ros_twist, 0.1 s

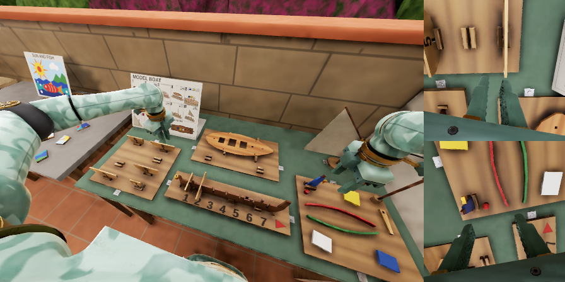R 453 -295 169, 0 0 -100, -100 -2 0, 55. L 492 348 117, -1 -1 -100, 97 -25 -1, 16. Base. Head 17 47. Camera 139 23 572, 65 20 -73, 29 -96 0

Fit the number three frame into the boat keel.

right_twist: {linear: {x: 0.000, y: 0.000, z: 0.000}, angular: {x: 0.00, y: 0.00, z: 0.00}}
right_gripper: {position: 0.055}
left_twist: {linear: {x: 0.043, y: 0.069, z: -0.075}, angular: {x: 0.01, y: -0.03, z: 0.50}}
left_gripper: {position: 0.016}
cmd_vel: {linear: {x: 0.000, y: 0.000}, angular: {z: 0.00}}
head: {pan: 0.00, tilt: 0.00}
